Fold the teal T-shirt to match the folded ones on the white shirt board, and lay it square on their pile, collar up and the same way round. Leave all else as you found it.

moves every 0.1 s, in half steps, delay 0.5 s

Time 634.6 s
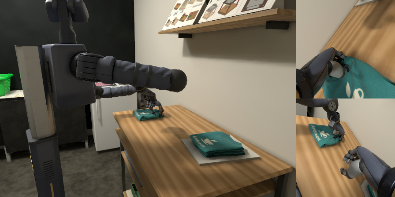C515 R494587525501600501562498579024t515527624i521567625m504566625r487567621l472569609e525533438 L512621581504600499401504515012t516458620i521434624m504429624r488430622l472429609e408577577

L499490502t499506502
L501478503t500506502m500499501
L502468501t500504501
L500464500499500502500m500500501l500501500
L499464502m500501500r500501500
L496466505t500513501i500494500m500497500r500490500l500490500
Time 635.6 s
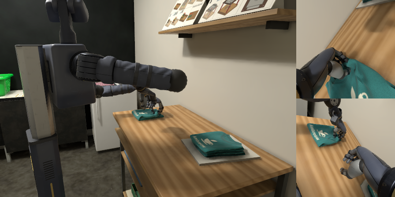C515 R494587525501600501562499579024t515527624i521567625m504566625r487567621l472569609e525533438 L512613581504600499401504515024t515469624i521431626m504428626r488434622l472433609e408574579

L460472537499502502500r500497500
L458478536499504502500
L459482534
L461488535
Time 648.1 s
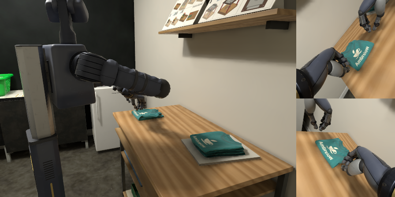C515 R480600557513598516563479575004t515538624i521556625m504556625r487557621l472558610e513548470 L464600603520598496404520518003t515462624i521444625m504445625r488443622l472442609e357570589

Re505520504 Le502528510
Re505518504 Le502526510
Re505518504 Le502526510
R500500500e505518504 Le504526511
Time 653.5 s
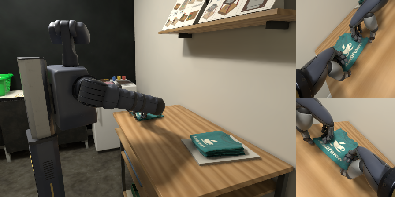C515 R481620566504599513579489560029t515525624i521569625m504569625r488570621l472571610e507572479 L468621596510599490401511513030t515476624i521431625m504431625r488431622l472429609e365593591

R498506499503500497500e502494501 L501504498498500495500i500506500
R498506499504500495500t500504500i500496500m500495500r500495500l501494500e502486505 L501504498499500493500i500506500m500505500r500505500l500505500
R498506499504500495500t500504500i500496500m500495500r500495500l501493500e501486507 L498504499499500493500t500496500i500506500m500504500r500506500l500505500
R497506501503502497500t500504500i500496500m500495500r500495500l500494500e499490506 L498504499499498493500t500496500i500507499m500504500l500505500
R496506500502502496500t500504500i500495500m500495500r500495500l500494499 L498504499498498495500i500507499m500505500r500506500l500505500
R496506498502500496500t500504500i500495500m500499500r500495500l500494499 L498504499500500496500t500496500i500506500m500505500r500506500l500505500
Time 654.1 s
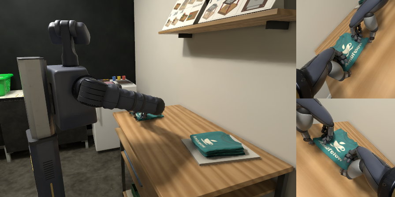C515 R481620567505599515579487560024t515527624i521566625m504566625r487565621l472566610e508571479 L469621596512599490402513513024t515473624i521434626m504434625r488434622l473432609e364593591

R496506498503500497500t500505500i500495500r500495500l500494500 L498504499500500496500t500496500i500505500m500505500r500506500l500505500
R497506501503500497500t500505500i500494500r500495500 L500504500500500496500t500495500i500506500m500505500r500506500l500505500
R497506501502500496500t499506500i500493500r500495500l500495500e498496506 L500504500500500496500t500495500i500507500m500506500r500506499l500505500
R497506501t499506500i500492499r500494500l500495500e499488506 L498504499499500497500t500494500i500507499m500506500r500506499l500505500
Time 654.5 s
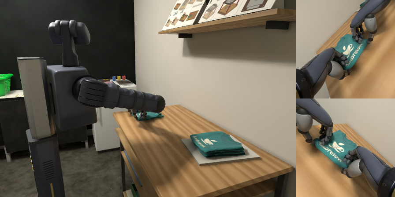C515 R481621567509598518579482559018t515531624i521563625m504563626r487561622l472560610e508569481 L469621596517598489402518512016t515469624i521440626m504437625r487440622l472438609e362594590

R497506501500500500500t499507499i500490498r501494500 Lt500493499i500508498m500507499r500506500l500506500
Rt500509499i500496498r501495500 Lt499492499m500502499r500504500
Ri500495498r500501500l501501500 Lt499494499i499504499m501503498l501503500
Rt501519494i499488496m500496499r500503500l501505500 Lt501483494i498509497m501507497
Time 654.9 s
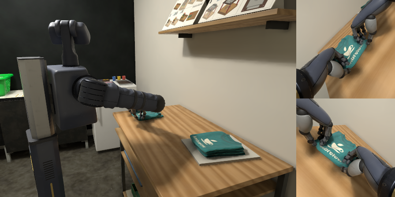C515 R481621567512597520578478558013t516534625i521560626m504563625r487555622l472553609e507569481 L469621596521597489403522512008t515466625i521444626m504441626r487447622l472444609e360595589

Rt503532485i498479492m501491497 Lt503468485i497517492m501511495
Rt505541476i497473488m501488495l500503500 Lt505458476i497524488m501514494
Ri497472487
Rl500499500 Lt505462478
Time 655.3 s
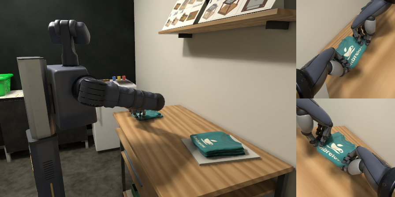C515 R481621567513597521578477558009t515537626i522558627m504563625r488548622l472549609e507567482 L469620596522597489403523512002t516464626i522449626m503444626r487453622l472450609e360595589

L502506501
Rr500499500
Lt506462478
hold
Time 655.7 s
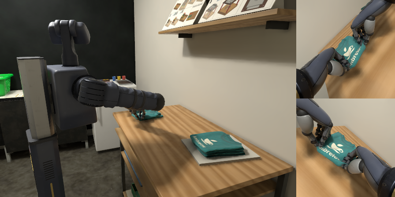C515 R481620567513597521578477558001t516543624i522558627m504562625r488551622l473554609e507567482 L469620596522597489403523512000t515459624i522449626m505448625r487453622l473451609e360595589

hold
Rt505537478
hold
Rm500489496
hold
R500502500 L502500501
R502496501m500488495 L504492502
R504488502 L506486502
R504482500i496471487 L506480502m499512494
R504476500 L504474502
R504474502 L506472502t506462478i496525487
R504472502t505538478l500499500 L507470503t506462478
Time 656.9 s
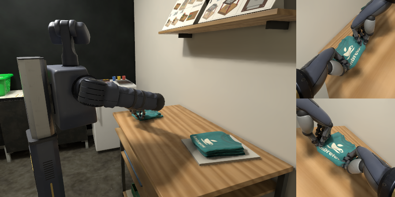C515 R481620567513597521578477558001t516544624i522558627m504561625r488550622l473553609e508567482 L469620596521597489403523512000t515459624i522449626m506447625r487453622l473451609e360594589

R506472502r500499500 L506472502
R506472502 L506472502
R504472502t505538477 L506472502i496526487
R504474500 L506472502t506463478
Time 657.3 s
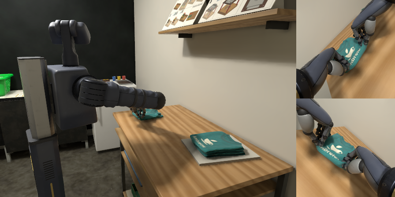C515 R482616567513597520578478558000t515543624i522557627m503560625r488550622l473553609e508564481 L470616596521597489403523512000t514458624i522449626m502449625r487453622l473451609e362593590

R504476500 L504476502
R504480502 L504480502
R504484502 L504482502
R502490501
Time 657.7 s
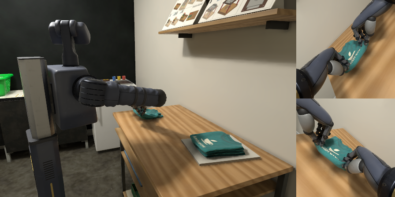C515 R483609568513597520578478558000t515544624i522557627m503560625r488550622l473552609e509561482 L471609597521597489403523512000t515457624i522448626m501449625r487453622l473451609e364591592

L503496499
hold
L500500500m504512494
hold
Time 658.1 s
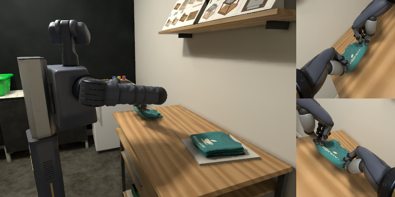C515 R484605568512597520578478558000t515544624i522557627m503560625r488549622l473552609e510558481 L472605597521597489403523512000t514456623i522449626m501449625r487453622l473451609e366590594

hold
hold
hold
R506492501 L504494500
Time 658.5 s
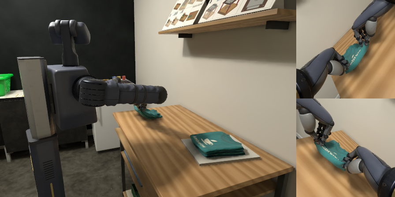C515 R484605568512597520578478558000t515544624i522557627m503560625r488549622l473552609e510558481 L472604597521597489403522512000t514455623i522449626m501448625r487453622l473451609e366590594

R510486502 L510488502
R512484503501500498500 L512484503501500498500
R512484503 L514482504
R514480504501498498500 L514480504501498498500
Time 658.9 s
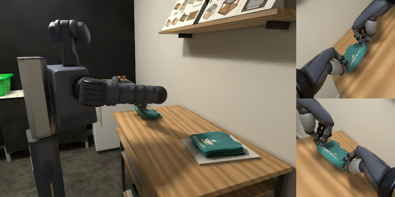C515 R484605568513597520578478558000t515544624i522557627m503560625r488549622l473552609e510558481 L472604597521597489403523512000t514455623i522449626m507446627r487453622l473451609e366590594

R514478504501498498500 L515480505
R515478505 L515478505501500498500
R515476506501500498500 L517478505501500498500
R517476507 L517476507
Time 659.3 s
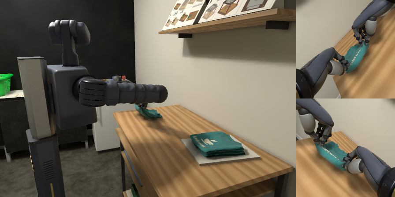C515 R486601569513597521578477558000t515544624i522557627m503560625r488549622l473552609e511556481 L475601598522597489403523512000t514455623i522449626m507446627r487453622l473451609e369589595

R517474505502498496500 L519476506502498496500
R520472504e504490495 L521474507
R521472507 L521472507
R521472507501500498500 L521472507501500498500
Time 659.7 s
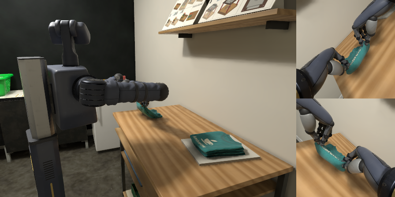C515 R489597570514597521577476558000t515544624i522557627m503560625r488549622l473552609e512553480 L478596599523597490404524511000t514455623i522449626m507446627r487453622l473451609e373588596

R521470507502500496500 L523472508500500496500
R521470507502500496500 L522470510
R522470510502500496500 L522468510502500496500
R524470510 L524470510502500496500
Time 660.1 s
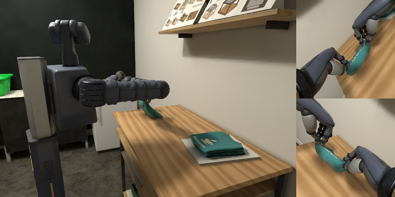C515 R494590572516596522577474559000t515544624i522557627m503560625r488549622l473552609e513550479 L483590601525596490404526511000t514455623i522449626m507446627r487453622l473451609e379587597

R526470511502500496500 L526472511502500496500
R526470511 L528470510502500496500
R524468510502502496500 L526470509502500496500
R525468509502502496500 L524470510502500496500
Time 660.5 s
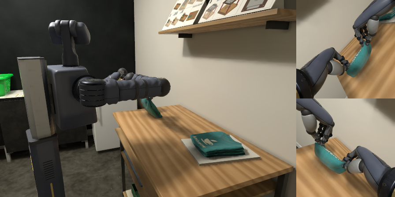C515 R499584574518596523576471559000t515544624i522557627m503560625r488549622l473552609e514547478 L488584603527596491405528511000t514455623i522449626m507446627r487453622l473451609e384584598

R523470508502500496500 L523470508502502496500
R524470506502500496500 L523468508502502496500
R521470502502502496500 L520468504502500496500
R520470500502500496500 L517470501502498496500
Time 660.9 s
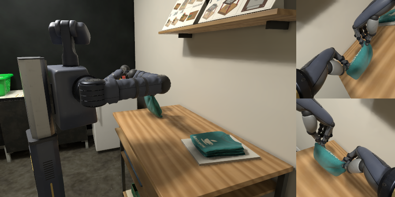C515 R504578576520595523576469558000t515544624i522557627m503560625r488549622l473552609e514543478 L493578605529595491405530511000t514455623i522449626m507446627r487453622l473451609e391581599

R516470498 L516472498502498496500
R516470494501498498500 L515470496
R515472491502498496500 L512472492502498496500
R513472490502498496500 L511472490
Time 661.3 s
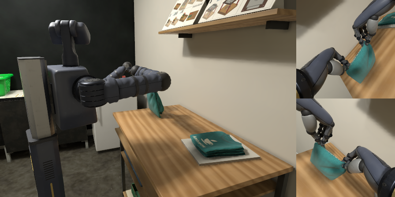C515 R509572577523594524575467557000t515544624i522557627m503560625r488549622l473552609e514540478 L498572607532595492406532513000t514455623i522449626m507446627r487453622l473451609e397577599

R511474490501498498500e506494485 L510472487501496498500
R512474488501496498500e509498484 L508474486501496498500
R511476485e509496484 L509476484
R511476485501498498500e507488483 L507476483502498496500
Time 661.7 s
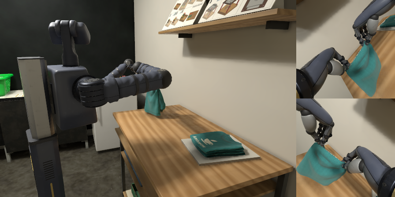C515 R512566576525594525574465558000t515544624i522557627m503560625r488549622l473552609e515536475 L501566606534594493407534512000t514455623i522449626m507446627r487453622l473451609e401575599

R508482486501498498500 L505480483
R506480487501498498500 L506478487501498498500
R506480487 L506480487501498498500
R506484485501498498500 L505484485
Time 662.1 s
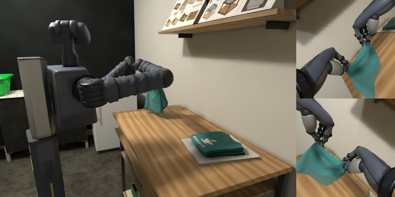C515 R515560574526593526572463559000t515544624i522557627m503560625r488549622l473552609e517535472 L504559603535593494407536510000t514455623i522449626m507446627r487453622l473451609e403572599

R506486487 L502484486
R503490493 L501490492
hold
hold
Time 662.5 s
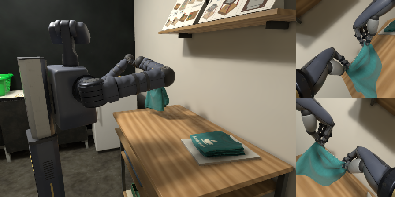C515 R517556571526593527571462560000t515544624i522557627m503560625r488549622l473552609e518533469 L505556600537593496408537509000t514455623i522449626m507446627r487453622l473451609e405571599

hold
hold
hold
hold
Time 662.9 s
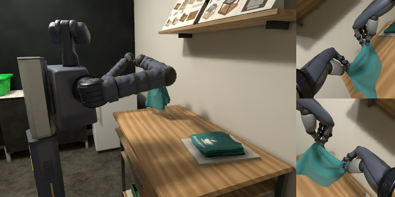C515 R517554569527592528570462560000t515544624i522557627m503560625r488549622l473552609e519532467 L505554598537593496408537509000t514455623i522449626m507446627r487453622l473451609e406570599

hold
hold
hold
hold
hold
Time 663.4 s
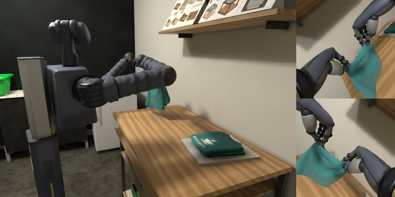C515 R517554570527592528570462560000t515544624i522557627m503560625r488549622l473552609e519532467 L505554598537593496408537509000t514455623i522449626m507446627r487453622l473451609e406570599

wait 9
R501500498
B500500497
B500500487
B500500473
R502500496 L504500495 B500500460
B500500449
R502498494 L502498494 B500500439
R502498496 L502498496 B500500431
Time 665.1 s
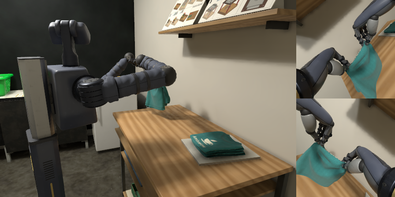C515 R518554569527592527571462560000t515544624i522557627m503560625r488549622l473552609e519532465 L506554598537593495408537509000t514455623i522449626m507446627r487453622l473451609e408570599

B500500426
B500500423
B500500423
B500500425
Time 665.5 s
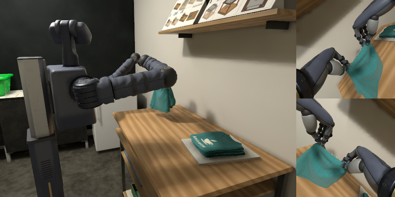C515 R530554552530592524578462550000t515544624i522557627m503560625r488549622l473552609e517532448 L522554583536593491410537521000t514455623i522449626m507446627r487453622l473451609e427570596

B500500430
B500500438
B500500447
B500500457
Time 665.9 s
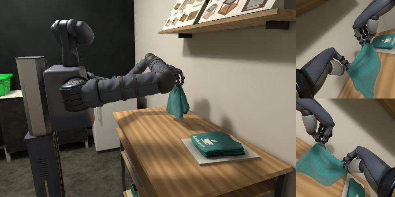C515 R545554521535592517587462532000t515544624i522557627m503560625r488549622l473552609e509532421 L544554552533593483416537540000t514455623i522449626m507445627r487453622l473451609e454570585

L498498504 B500500469
R498500504 B500500483
L497500507
hold
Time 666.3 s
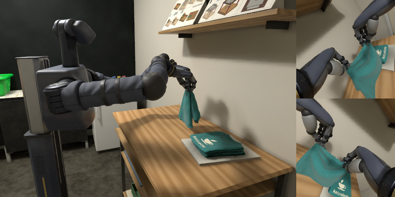C515 R552554490537592510591462514000t514544624i522557627m503560625r488549622l473552609e497532401 L557554520529593477426537556000t513455623i522449626m507445627r487453622l473451609e475570572

hold
R500498500 L501498498
hold
hold
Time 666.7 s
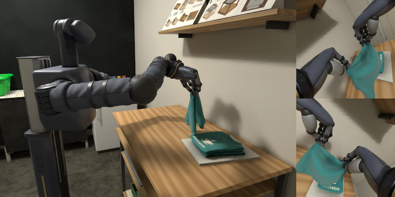C515 R553554477538592507592462507000t514544624i522557627m503560625r488549622l473552609e493532395 L560554508527593475431537562000t513455623i522450626m507445627r487453622l473451609e481570568

hold
hold
hold
hold
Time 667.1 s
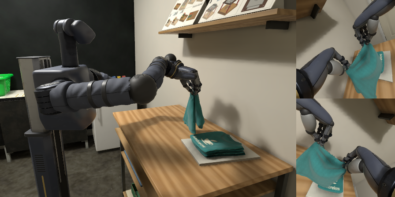C515 R553554478538592506592462507000t514544624i522557627m503560625r488549622l473552609e493532395 L560554509527593475431537562000t513455623i522450626m507445627r487453622l473451609e481570568

hold
hold
hold
hold
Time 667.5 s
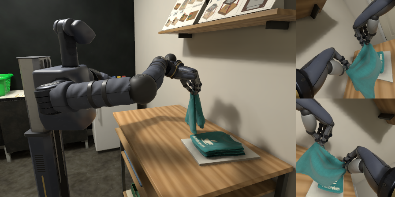C515 R553554478538592506592462507000t514544624i522557627m503560625r488549622l473552609e493532395 L560554509527593475431537562000t513455623i522450626m507445627r487453622l473451609e481570568

hold
hold
hold
hold
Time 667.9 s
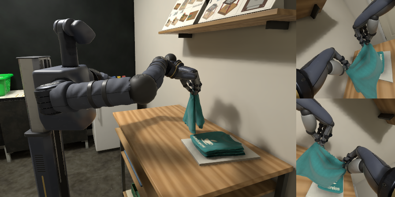C515 R553554478538592506592462507000t514544624i522557627m503560625r488549622l473552609e493532395 L560554509527593475431537562000t513455623i522450626m507445627r487453622l473451609e481570568

hold
hold
hold
hold
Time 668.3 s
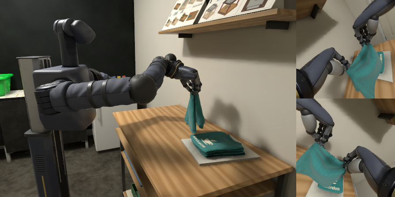C515 R553554478538592506592462507000t514544624i522557627m503560625r488549622l473552609e493532395 L560554509527593475431537562000t513455623i522450626m507445627r487453622l473451609e481570568

hold
hold
hold
hold
hold
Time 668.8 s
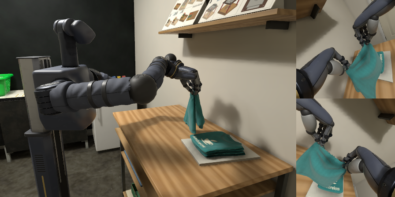C515 R553554478538592506592462507000t514544624i522557627m503560625r488549622l473552609e493532395 L560554509527593475431537562000t513455623i522450626m507445627r487453622l473451609e481570568

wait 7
R511498496 L508498497499500497500
R521496492499500497500 L518496493500498496500
R526496490 L526496490500496496500
R529494489500500496500 L527496488498496495500
R534494486500498496500 L529494489499498493500
R536494487500498496500 L532494488499498493500
R539496484500500496500 L536494487497496492500
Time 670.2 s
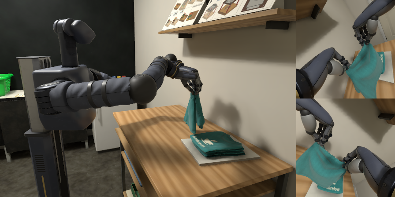C515 R555554478538592506592461507000t514544624i522557627m503560625r488549622l473552609e493532395 L562553508529592474431538561000t513455623i522450626m507445627r487453622l473451609e482570567

R542496483498500495500 L539498486498494490500
R545496482499498493500 L539496484498494490500
R544494484501498494500 L540496483498496490500
R546496480501500494500 L542496483498496490500
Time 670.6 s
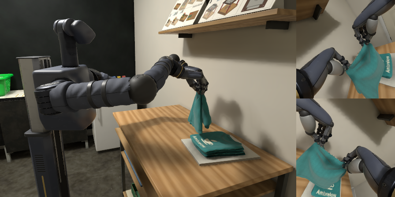C515 R562552475541591506591459508000t514544624i522557627m503560625r488549622l473552609e493532394 L569552506533591474431542559000t513455623i522450626m507445627r487453622l473451609e484569563

R547498481499500493500 L545498482498494490500
R549498482499498493500 L546498480498494490500
R550498480501498494500 L546500480498494488500
R548500479501498494500 L544500480497494488500
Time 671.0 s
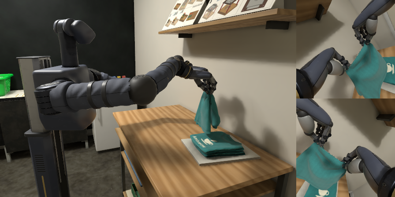C515 R572552472544589506589455509000t514544624i522557627m503560625r488549622l473552609e493533394 L578551502540588474432547556000t513455623i522450626m507445627r487453622l473451609e487568558

R548500479499498493500 L543502482496494489500
R548500479499498493500 L545502482498494490500
R548502479500498491500 L545502482498492488500
R546504480501498492500 L541502481498492488500
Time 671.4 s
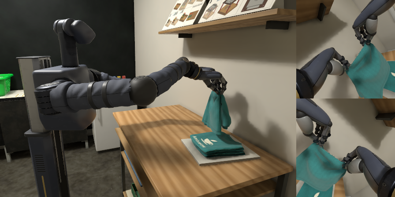C515 R584551467548587506587451510000t514544624i522557627m503560625r488549622l473552609e493534395 L589551498548584474434554552000t513455623i522450626m507445627r487453622l473451609e490566552

R543504482501498494500 L539504480498494490500
R543504482501498494500 L538504482498494490500
R540504483499498493500 L538504484498494490500
R538504484499498493500 L535504485498494490500
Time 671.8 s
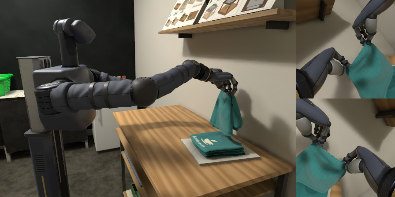C515 R594551463552585506584447511000t514544624i522557627m503560625r488549622l473552609e494535397 L598551494554580475435559548000t513455623i522450626m507445627r487453622l473451609e492565545

R535504485501498494500 L531504485497494492500
R531504485500498496500 L528504486499494493500
R527504488500498496500 L525504487499496493500
R524504489500498496500 L523504488499496493500
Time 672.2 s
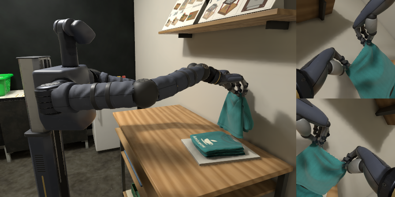C515 R603552459556583507582444513000t514544624i522557627m503560625r488549622l473552609e495537401 L607552490560576476437564545000t513455623i522450626m507445627r487453622l473451609e494562537

R521504492500500496500 L519502491498496495500
R513502495 L511500494
hold
hold
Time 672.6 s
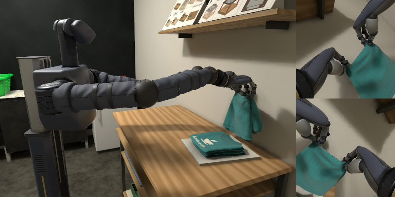C515 R611554456559581508579441515000t514545624i522557627m503560625r488549622l473552609e495538405 L614554487565572477440568541000t513455623i522450626m507445627r487453622l473451609e496559531

L499500502
hold
hold
hold
